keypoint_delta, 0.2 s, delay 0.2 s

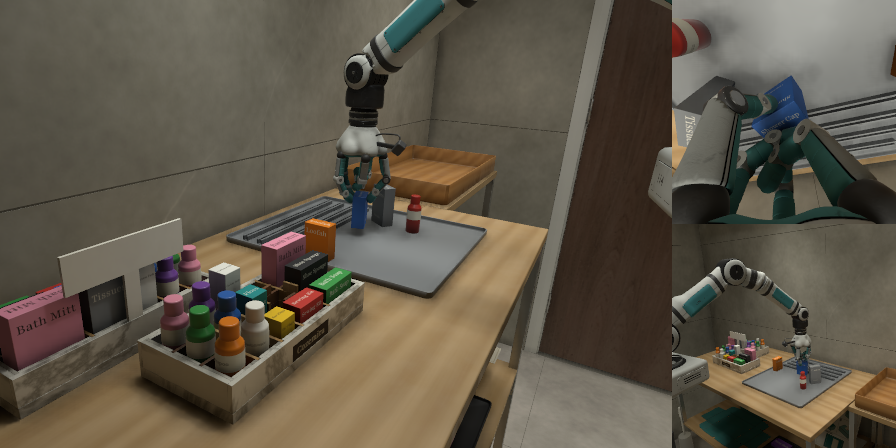R 60 265 974, 0 100 0, -99 0 16, 25, tips 0 -24 147, -21 7 91, 11 15 147, -11 15 147, 14 4 118. Base. Camera 354, 1 32 95, 100 -5 0

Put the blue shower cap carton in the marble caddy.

R499477501485500501515500497t500507497i500499502m497494497r502495498l503501496
